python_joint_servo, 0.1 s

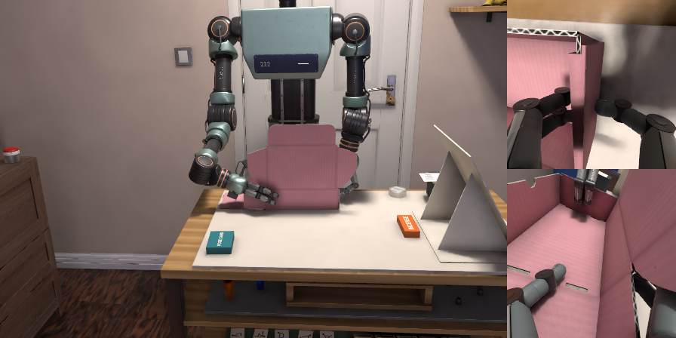R joints 19 -2 59 63 -90 -37, 479 -4 38, -11 91 -41, 89 27 37, 65, tips 0 -41 141, 12 41 143, -12 40 143. L joints -7 2 112 16 -98 -79, 402 189 32, 12 -24 -96, -11 96 -26, 7, tips 0 12 126, 12 -10 131, -12 -13 127. Torso joints 772. Base. Camera 1827 217 592, -93 -19 -32, -19 98 -3
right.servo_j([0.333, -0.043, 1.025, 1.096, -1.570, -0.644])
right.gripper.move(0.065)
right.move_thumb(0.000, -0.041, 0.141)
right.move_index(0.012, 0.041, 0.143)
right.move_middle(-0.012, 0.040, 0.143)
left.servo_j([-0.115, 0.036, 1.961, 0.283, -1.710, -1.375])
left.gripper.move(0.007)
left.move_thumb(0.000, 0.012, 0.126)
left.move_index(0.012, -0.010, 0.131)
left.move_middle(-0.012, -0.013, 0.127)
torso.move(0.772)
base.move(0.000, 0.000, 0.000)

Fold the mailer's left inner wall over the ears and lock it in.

right.servo_j([0.326, -0.041, 1.018, 1.087, -1.556, -0.681])
right.gripper.move(0.071)
right.move_thumb(0.000, -0.050, 0.142)
right.move_index(0.012, 0.036, 0.142)
left.servo_j([-0.114, 0.044, 1.941, 0.299, -1.696, -1.377])
left.gripper.move(0.000)
left.move_thumb(0.000, 0.006, 0.123)
left.move_index(0.012, 0.002, 0.126)
left.move_middle(-0.012, -0.012, 0.127)
torso.move(0.771)
